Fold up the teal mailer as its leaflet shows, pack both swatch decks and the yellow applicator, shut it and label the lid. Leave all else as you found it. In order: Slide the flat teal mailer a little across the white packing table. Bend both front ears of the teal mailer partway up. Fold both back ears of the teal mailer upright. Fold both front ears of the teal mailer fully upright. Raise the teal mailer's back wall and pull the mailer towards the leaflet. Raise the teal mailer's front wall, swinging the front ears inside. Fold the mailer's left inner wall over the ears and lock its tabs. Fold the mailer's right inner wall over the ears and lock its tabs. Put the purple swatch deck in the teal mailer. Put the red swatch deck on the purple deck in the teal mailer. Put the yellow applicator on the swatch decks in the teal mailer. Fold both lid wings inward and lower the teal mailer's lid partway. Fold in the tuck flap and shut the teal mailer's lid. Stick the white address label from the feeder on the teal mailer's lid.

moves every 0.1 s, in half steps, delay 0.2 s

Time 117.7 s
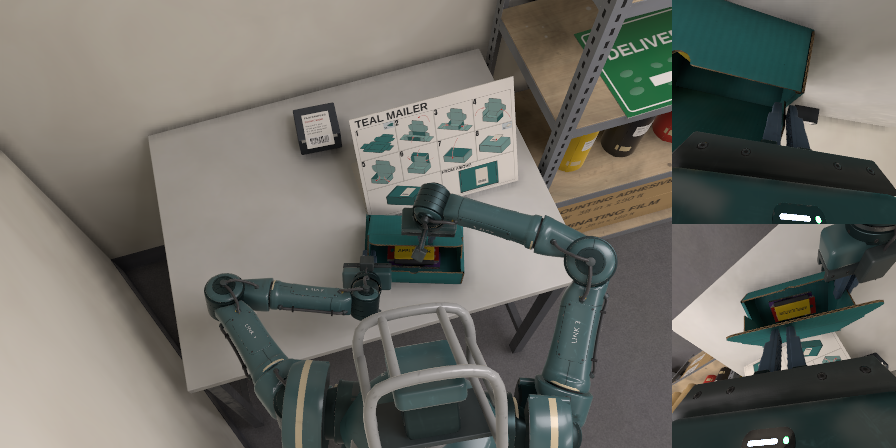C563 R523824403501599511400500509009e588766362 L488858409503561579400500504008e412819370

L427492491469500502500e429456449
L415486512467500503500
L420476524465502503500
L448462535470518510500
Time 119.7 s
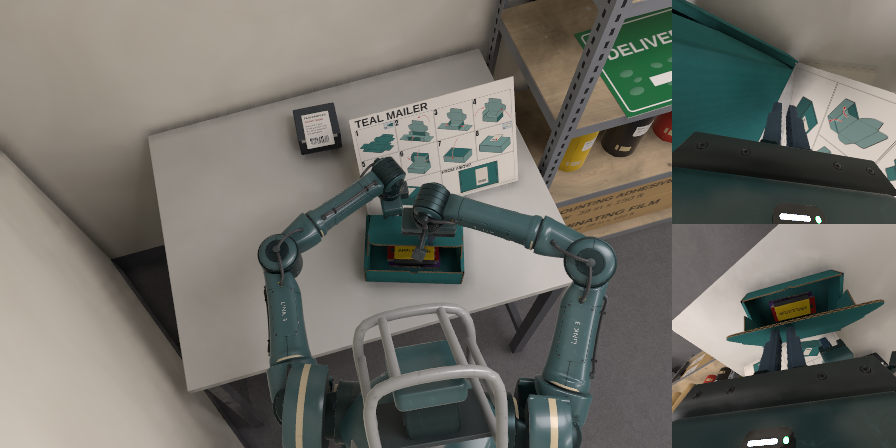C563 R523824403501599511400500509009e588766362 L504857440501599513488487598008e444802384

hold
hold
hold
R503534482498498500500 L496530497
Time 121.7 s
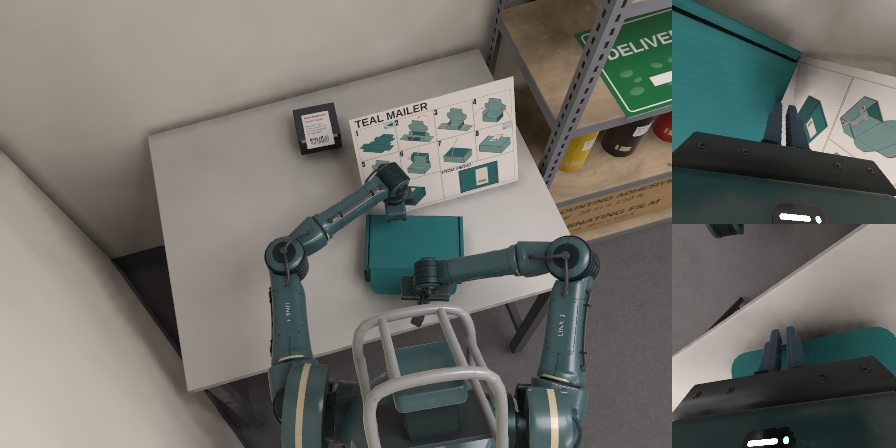C563 R523873386501600509400500507009e587784370 L505862440502599514490486599007e447806385

R504444543
R503442545
R502450539
R503472535
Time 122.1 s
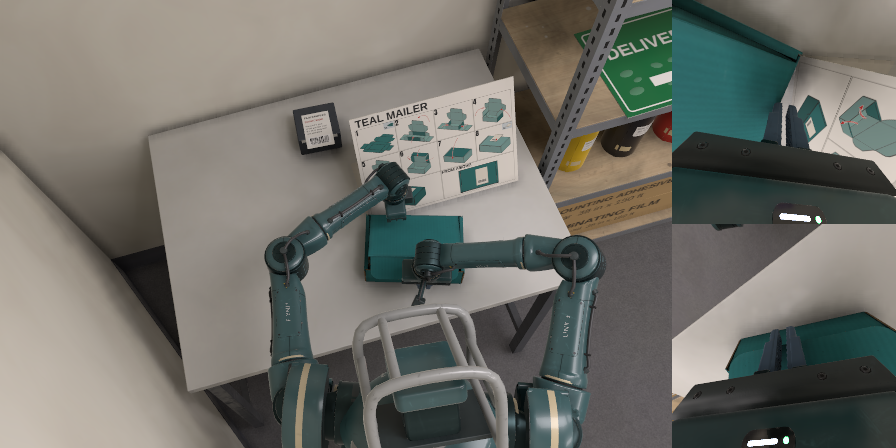C563 R523862393500600509400500507009e589780368 L505861441502599514490486599007e447805385

R504494531
R503516521
R501530510
R501524506
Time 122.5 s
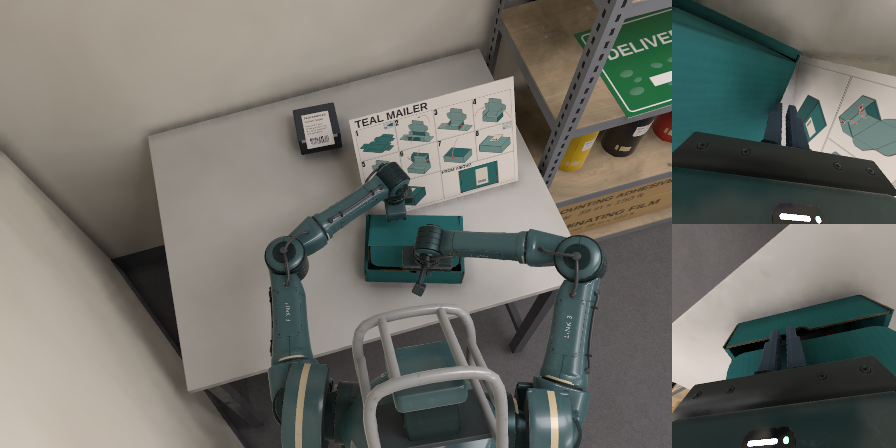C563 R523860397500600509400500507009e589780368 L505861441502599514490486599007e447805385

R501516504
hold
hold
L495490493
L494456487496498501500
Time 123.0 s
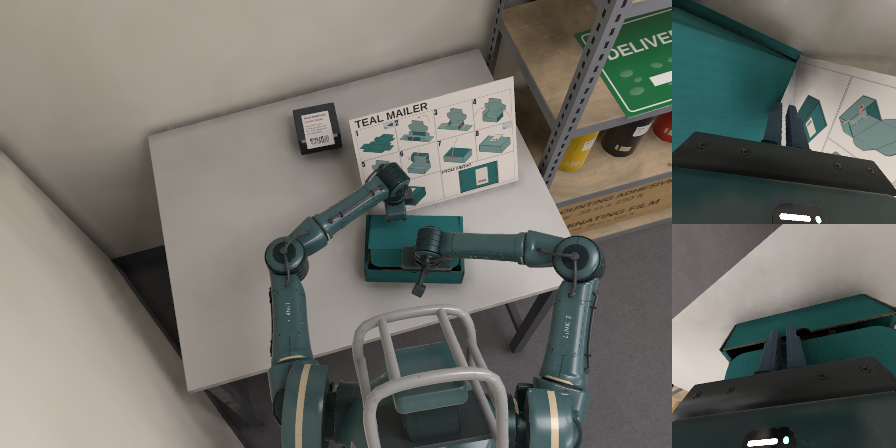C563 R523862398500599510400500507009e589781369 L505861440502599514490486599007e447805385

L494436469486500502500
L496436461477500503500
L496470457482500501500
L496502461
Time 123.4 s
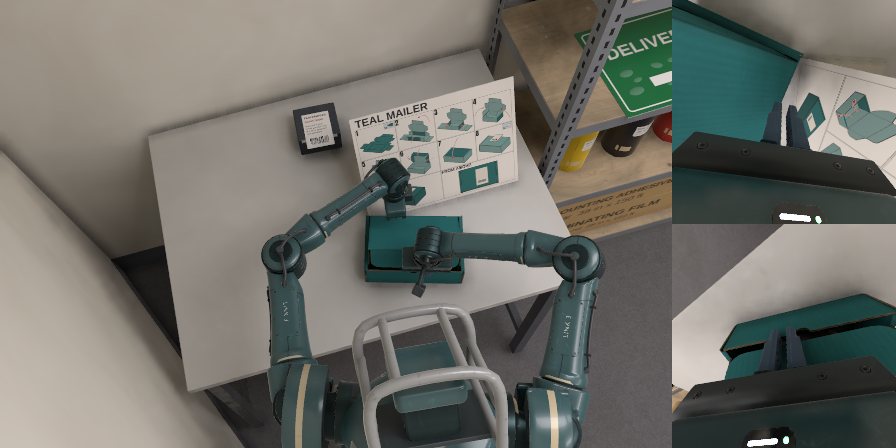C563 R523862397500599510400500507009e589781369 L504853437501600510490490599008e446802384

L495530477
L499542492498498500500
L501544496e496514499
L498540498
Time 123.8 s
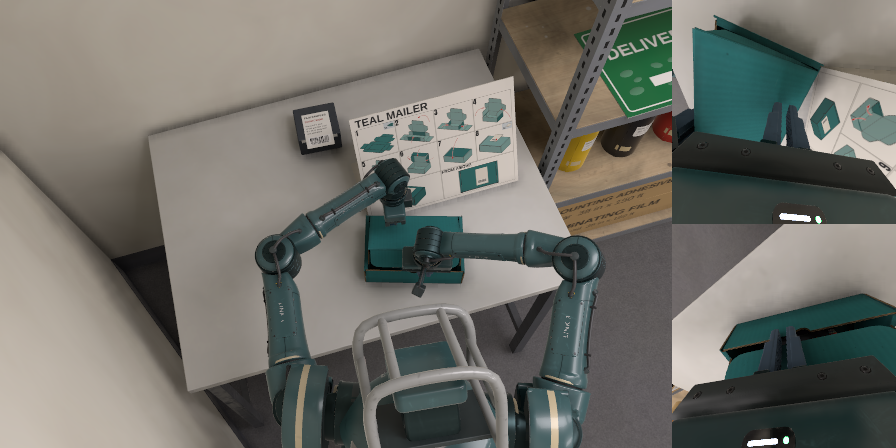C563 R523862397501599510400500507009e589781369 L503852428501600502490498600008e443803384

L498536500
R501514504 L499524504
R500500498 L499516504
R499484490 L500514502
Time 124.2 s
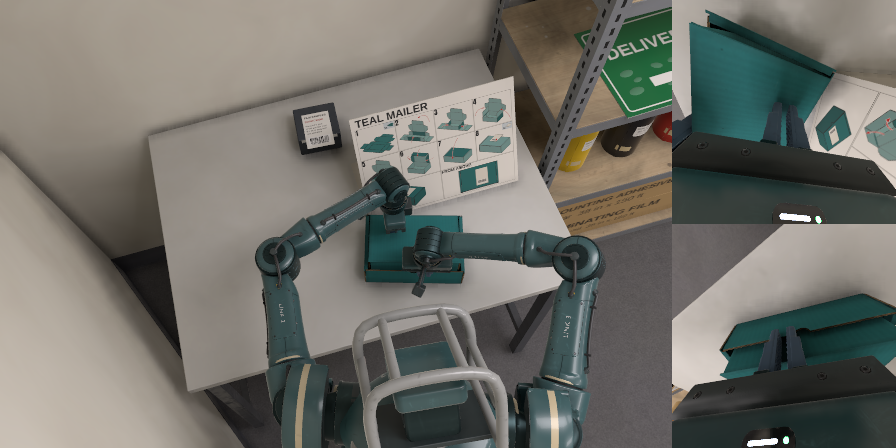C563 R523862397500599510400500507009e588781369 L503858427501600501490499599008e442804384

R499462482e504470488 L498516500
R500446474 L498518500
R508446473 L498522500
R515454480 L500522502
